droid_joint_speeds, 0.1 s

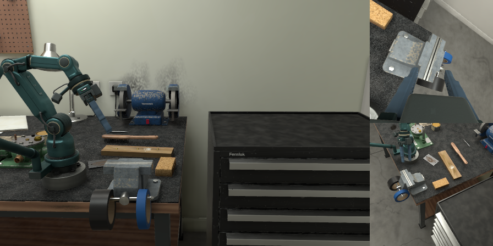R joints -2 -39 134 -15 53 -17, 198 -81 224, 55 -19 -82, 29 -87 40, 47. Camera 521 -980 511, -9 96 -28, 100 10 0

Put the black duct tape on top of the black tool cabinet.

[1.32, 0.44, -0.35, 1.21, -0.03, -0.21, 0.41]
